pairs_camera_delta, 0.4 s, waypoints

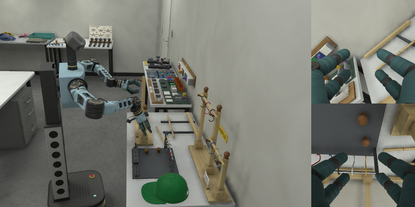R -54 172 1729, 40 82 42, -14 -40 91, 44, tips 19 -30 131, 19 30 131, -19 30 131, -19 -30 131. L -137 -123 2098, 97 21 10, -14 89 -44, 39, tips 19 28 130, 19 -27 131, -19 -27 131, -19 28 131. Base. Camera 1060, 5 -91 -42

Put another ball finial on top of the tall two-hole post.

R: position x=+4 y=+100 z=+39 rotation rx=+1.4 ry=+1.9 rz=+1.9 grip=-1 thumb thumb_x=+0 thumb_y=+0 thumb_z=+0 middle middle_x=+0 middle_y=-1 middle_z=+0 ring ring_x=+0 ring_y=+1 ring_z=+0 | L: position x=+0 y=+0 z=+0 rotation rx=+0.2 ry=-0.2 rz=+0.1 grip=+1 index index_x=+0 index_y=+0 index_z=+0 middle middle_x=+0 middle_y=+0 middle_z=+0 ring ring_x=+0 ring_y=+0 ring_z=+0
